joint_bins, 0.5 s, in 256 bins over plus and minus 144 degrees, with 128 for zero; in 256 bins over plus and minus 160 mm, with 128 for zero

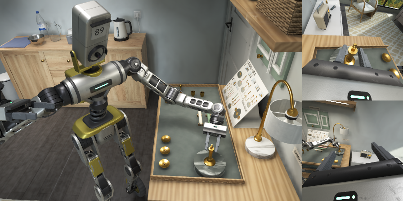R joints -40 54 95 135 -40 62 -41, 260 -298 521, 69 72 -7, 69 -63 36, 110. L joints 32 33 -5 65 88 -77 106, 569 285 139, 43 -76 -49, -87 -49 0, 36. Torso joints 470. Base. Camera 992 -391 983, -64 50 -58, 64 76 -6

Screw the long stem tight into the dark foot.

128 128 128 128 128 128 128 255 140 130 111 132 109 120 147 83 128 128 128 128
